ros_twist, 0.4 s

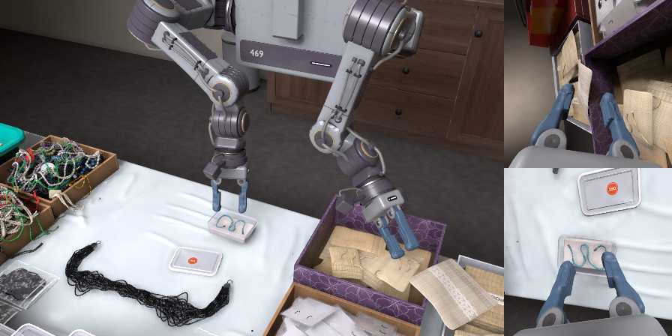R 380 -5 70, 29 11 -95, 35 -94 0, 37. L 404 352 120, 53 66 -53, -33 -41 -85, 36. Base. Camera 1078 405 714, -74 -38 -56, -45 89 -1

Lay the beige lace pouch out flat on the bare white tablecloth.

right_twist: {linear: {x: -0.021, y: -0.191, z: 0.071}, angular: {x: 0.01, y: -0.02, z: -0.09}}
right_gripper: {position: 0.072}
left_twist: {linear: {x: 0.025, y: 0.029, z: -0.023}, angular: {x: 0.00, y: 0.00, z: 0.00}}
left_gripper: {position: 0.036}
cmd_vel: {linear: {x: 0.000, y: 0.000}, angular: {z: 0.000}}
